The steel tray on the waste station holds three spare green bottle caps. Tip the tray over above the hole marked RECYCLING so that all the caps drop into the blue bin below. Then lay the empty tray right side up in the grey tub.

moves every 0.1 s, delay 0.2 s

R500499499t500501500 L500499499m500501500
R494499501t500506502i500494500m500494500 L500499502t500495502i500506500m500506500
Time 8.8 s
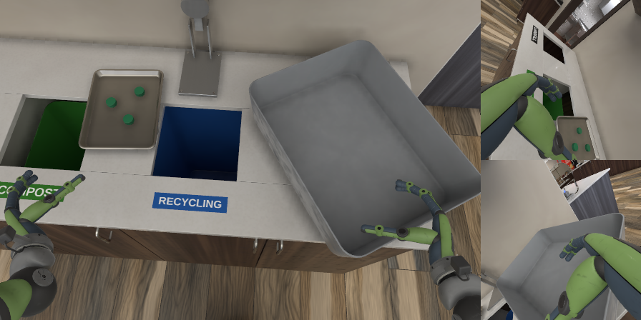C566 R580669299434546560571510570118t515472641i523610644m506610644e594569189 L404666315523529593594470486118t515527641i523390644m506390644e402570203

R485498504500501500500t500511502i500488500m500488500 L499499506499499501500t500489502i500512500m500512500
R469496509499502500500t500511504i500488500m500488500 L498499514497499502500t500489502i500512500m500512500
R453495514498503500500t500512501i500488500m500488500 L496500522495498503500t500492503i500512500m500512500
R441495518498503500500t500509499i500488500m500488500 L495500529494498504500t500490500i500512500m500512500
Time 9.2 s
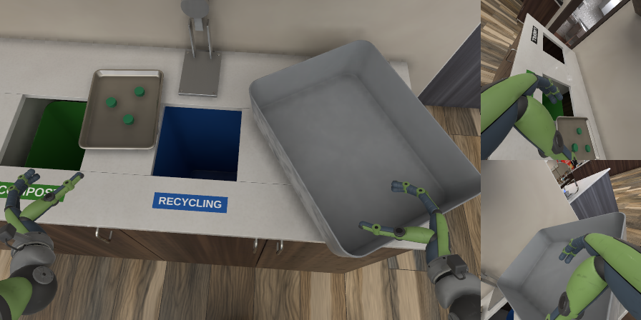C566 R577668300434546560571510570106t515481643i523601644m506602644e594569190 L404666316523530593594470486106t515519643i523399644m506399644e403570204

R433495521497504499500t500505498i500488500m500488500 L494500532493497504500t500492499i500512500m500512500
R429495522497504499500t500505500i500488500m500488500 L494500534492497504500i500512500m500512500
R428495522497505500500t500506501i500488500m500488500 L494500535492497504500t500495500i500512500m500512500
R427496522497505500500i500495500m500495500 L495501536492498504500t500492499i500505500m500505500
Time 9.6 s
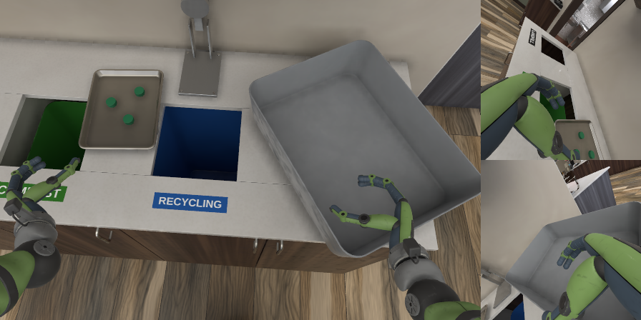C566 R560667307437547561574511567081t515491644i523586644m506586644e589568194 L402667325519537591596473491080t515509644i523414644m506414644e403571209

R427496523497505500500t500508499i500496500m500495500e449498528 L495502536492498504500t500491500i500504500m500504500
R427497523496505500500t500506501 L494502536492498504500t500493501
R428498524496505500500t500505501m500498500 L494503536492498504500t500491501
R428499524496505500500t500505501 L494503537492498503500t500494501i500506499m500503499
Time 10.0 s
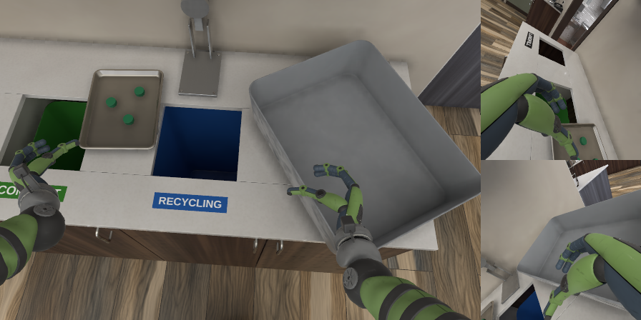C566 R537666314440550563577514563065t515498645i523577644m506577644e576567203 L400668336515546588597477495065t515502645i523423644m506423644e405573217

R428500524496505500500t500504500 L495504538491499503500t500500499i500501500m500501500
R428501524495506500500t499500500i500499500 L495505538491499502500t499500500
R429502525495506500500t500503501i500497500m500498500 L495506538491500502500t500498500i500497500m500499500
R429504525494506500500t500502500i500500499m501500500 L495507538491500502500m500499500
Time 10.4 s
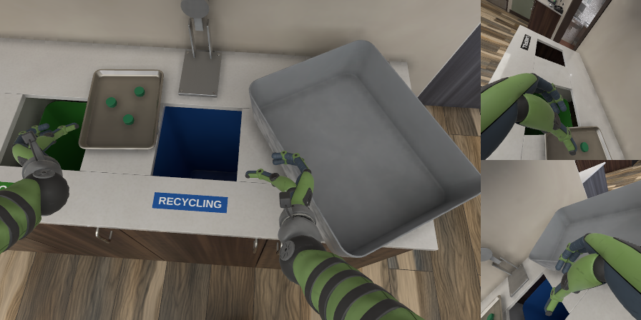C566 R514666322444553563580516558058t515503645i523576644m506576644e557568210 L398670348512554583598480499057t515497645i523426644m506425643e408577226

R429506526494506501500i500501500m500501500 L495508539490500501500
R429508526494506501500m500501500 L495510539490501500500
R430510527493506501500 L495512540489502500500
R431514527492507501500 L495514540489503499500
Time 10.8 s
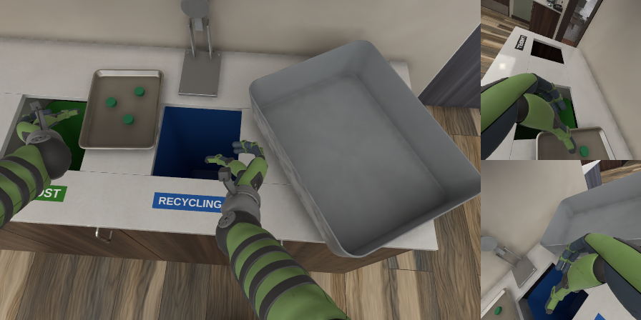C566 R492668331448557563584520551055t515506646i523576644m506576644e536572215 L395673360511563577598481501055t515494646i523424643m506424644e411582236

R433518528490507501500 L495516541488504498500
R435523528489507501500 L494520541488506497500
R438528528487507501500 L494523542487507496500
R443534528486507501500 L494527541487510495500
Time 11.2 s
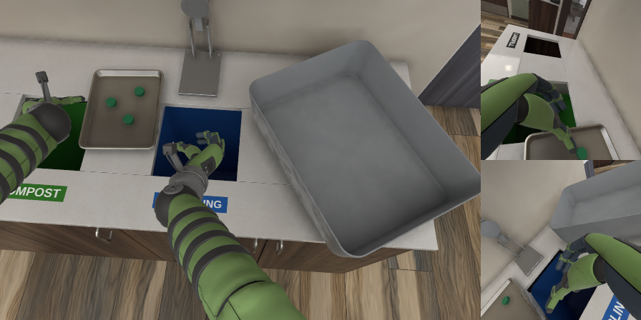C566 R470673340452563562587524543055t515506646i523576644m506576644e522583224 L394678373514572568598480501055t515494646i523424643m506424644e410592246

R451539527485508501500 L495531539487512493500
R461543525485508502500 L495534535487514492500
R473544522485507502500 L496533529489515492500
R484539517487505502500 L496529521491514492500
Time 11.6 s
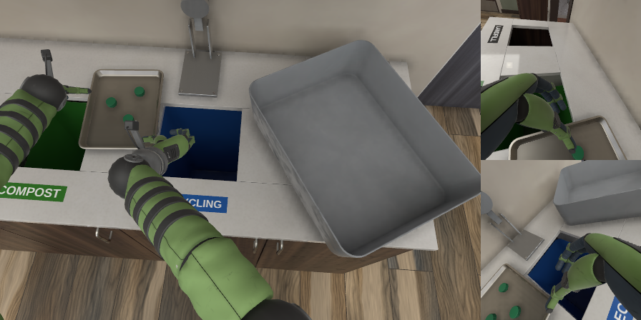C566 R452684349457572555590530531055t515506646i523576644m506576644e512602239 L392688386525580554596474494055t515494646i523424643m506424644e406609258

R493531512490504501500 L497522513494511494500
R497520506494502501500 L498515507496508496500
R499511502
R501504500 L501503500
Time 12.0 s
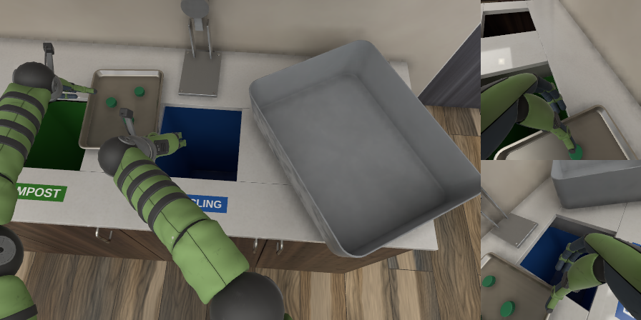C566 R446697354460578547591534521055t515506646i523576644m506576644e506625249 L392698393539582541592465484055t515494646i523424643m506424644e404631268

hold
R501499499500500500500
hold
hold
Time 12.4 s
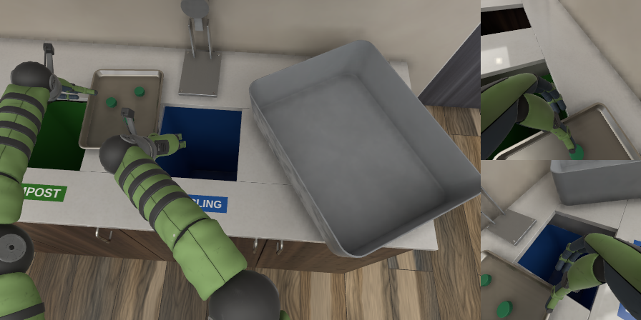C566 R446699355459579546591535520055t515506646i523576644m506576644e505629250 L391699393541582539591463482055t515494646i523424643m506424644e405636269

hold
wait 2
R502498498 L502497497
R503497497 L502496496
hold
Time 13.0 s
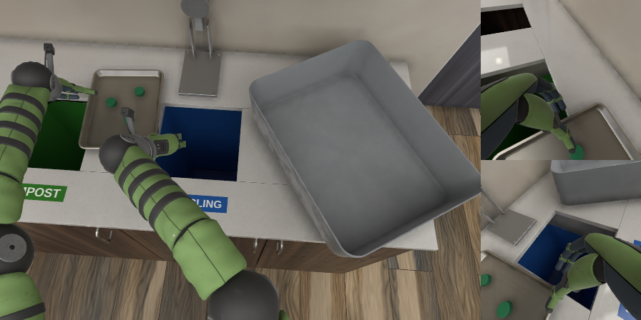C566 R446699355460579546591535520055t515506646i523576644m506576644e505630250 L392699393541582539591464482055t515494646i523424643m506424644e405637269

hold
hold
hold
L499506498t500495500i500504500m500505500
L498513498499500500500
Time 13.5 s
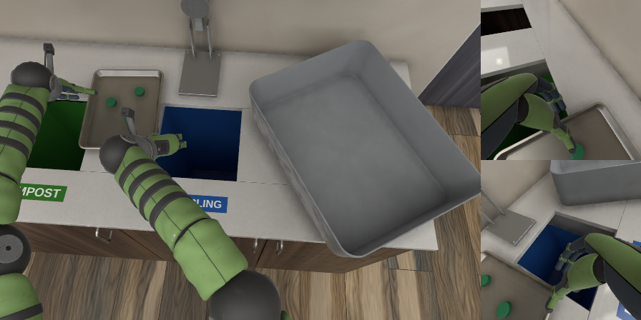C566 R446699354460579546591535520055t515506646i523576644m506576644e505628250 L392699393541582539591464482055t515494646i523424643m506424644e405635269

L497521498t500495500i500504500m500505500
L498523499t500495500i500504500m500505500
L499523499t499495500i500504500m500505500
L500519499500500500500t499495500i500504500m500505500
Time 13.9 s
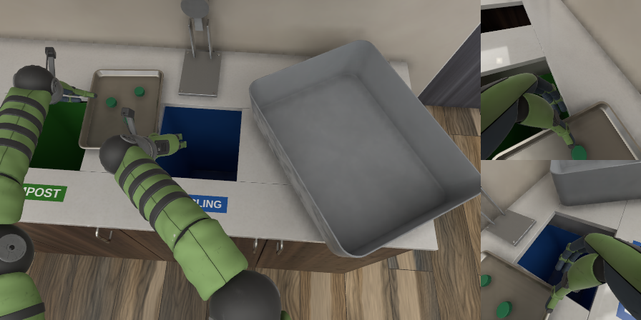C566 R446699354460579546591535520055t515506646i523576644m506576644e505628250 L391703393541583538591463482043t515487646i523428643m506429644e405638270

L501516499t500495500i500504500m500505500
L502511499t500495500i500504500m500505500
L502507499t500495500i500504500m500505500
L503504499t500495500i500504500m500505500
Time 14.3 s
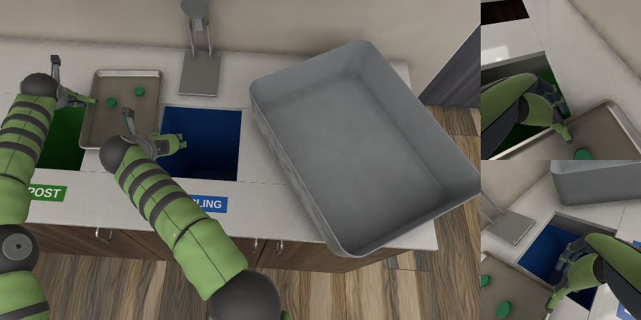C566 R446699354460579546591535520055t515506646i523576644m506576644e505628250 L390710393541583538591463482031t515480647i523434643m506436644e405642270

L503502499t500495500i500504500m500505500
L504500499t500495500i500504500m500505500
L504500499t500495499i500504500m500505500
Lt500496499i500504500m500505500
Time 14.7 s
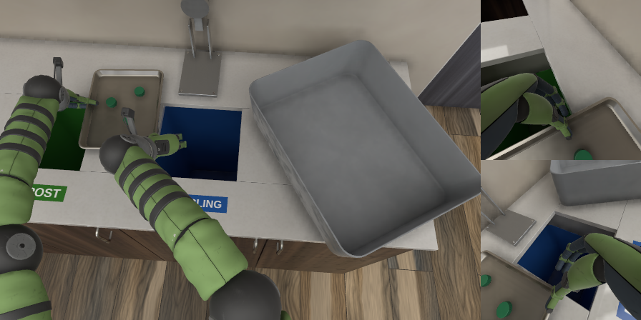C566 R446699354460579546591535520055t515506646i523576644m506576644e505628250 L391712393541583538591463482019t515474647i523439643m506443644e405643271

L503500498t500495499i500504500m500505500
Lt500501500i500504500m500505500
L502499498i500499500m500505500
Lt500493500i499503499m500501499
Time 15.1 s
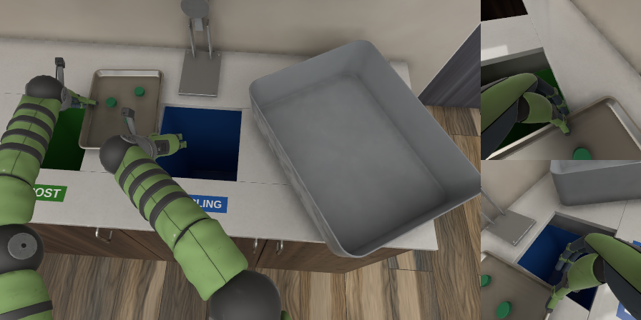C566 R446699354460579546591535520055t515506646i523576644m506576644e505628250 L392712393541583538591463482008t515468646i523443644m506448644e405644271

L502493499t501479498i498510496m500504497
L502487498t502467495i497517493m500507495
L502485495500502500500t502467494i497518492m500510494
L502485489500503500500i497519492m499513494
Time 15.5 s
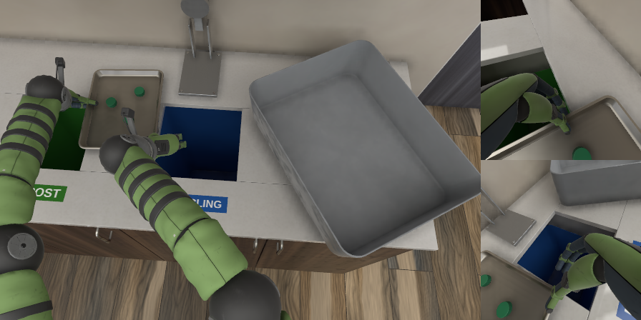C566 R446699354460579546591535520055t515506646i523576644m506576644e505628250 L392712393541583538591463482004t515465646i523444644m506449644e406644271

L503489480500506500500m499514493
L504492472501509500500
L505495464501510500500t501471494
L506497459500510499500e475457473
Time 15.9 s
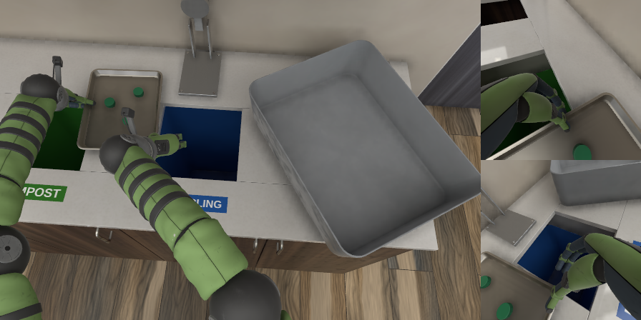C566 R446699354460579546591535520055t515506646i523576644m506576644e505628250 L393708390542583536591463479002t516463646i521445643m506447644e403638269

L507497459500507499500e481460475
L507498461
L506502468
L504506476500501499500
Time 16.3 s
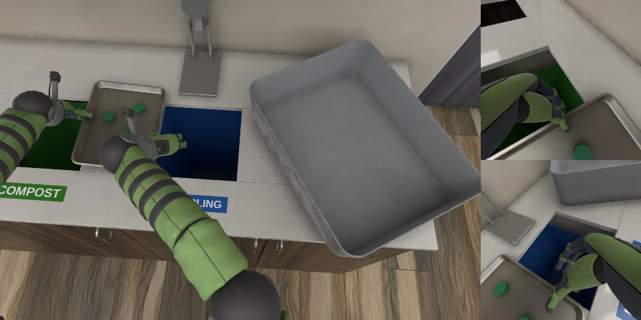C566 R447699354460579546591535520055t515506646i523576644m506576644e505628250 L394708378545583532588463471002t516463646i521445643m506447644e395624260

L503506485
hold
hold
hold
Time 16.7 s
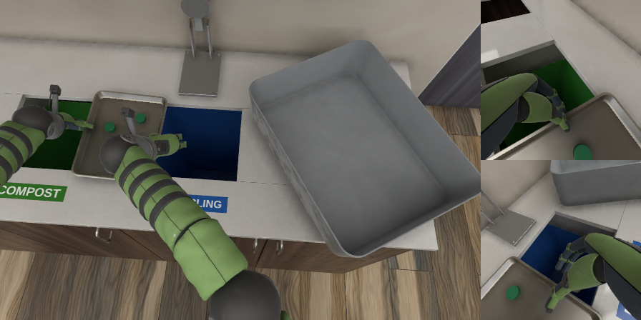C566 R446699354460579546591535520055t515506646i523576644m506576644e505628250 L396710371546583532588463470002t516463646i521445644m506447644e392616256

hold
hold
Lt500471494i499518492
L500498499
L500498500
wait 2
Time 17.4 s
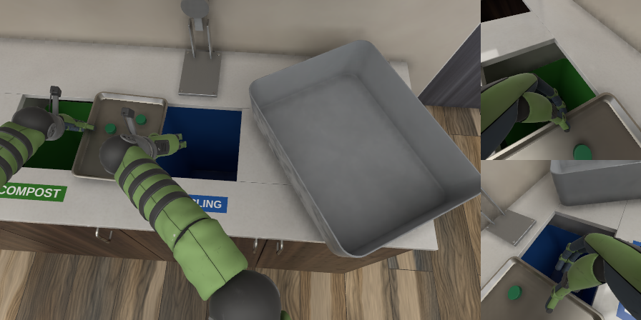C566 R446699354460579546591535520055t515506646i523576644m506576644e505628250 L396710371546583532588463470002t516463646i522445644m506448644e392616255

L501498499501501500500
hold
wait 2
R498506495500504500500t500505501i500495500m500495500
R496514493499508500500
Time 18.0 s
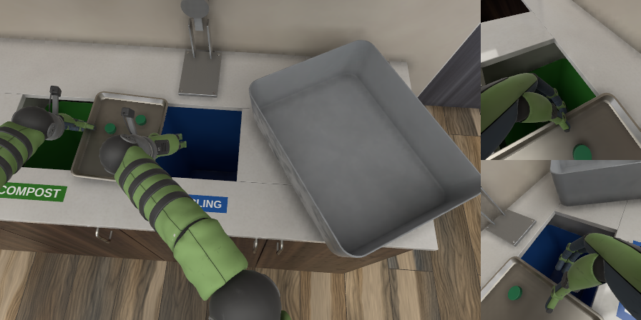C566 R446699354460579546591535520055t515506646i523576644m506576644e505628250 L396710371546583532588463469002t516463646i522445644m506447644e392617256

R494521491499509500500t500505500i500495500m500495500
R495524493499508500500t499504500i500495500m500495500
R497523495500506500500t499504500i500495500m500495500
R499520496t500505500i500495500m500495500 Lt499471494
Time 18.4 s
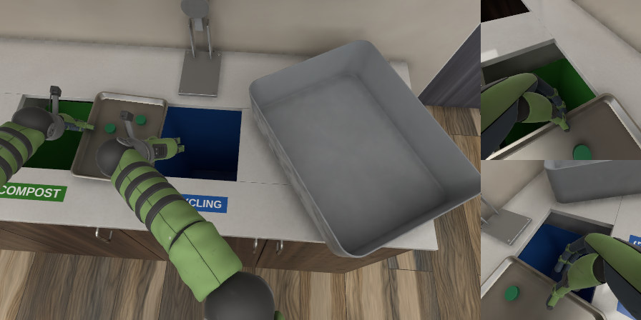C566 R445703353462580547593535514046t515511646i523571644m506571644e502632250 L396710371546583532588463469002t516463646i522445644m506447644e392617256

R500516498t500505500i500495500m500495500
R500511499t500505500i500495500m500495500
R500507499t500505500i500495500m500495500
R500504499t500505500i500495500m500495500
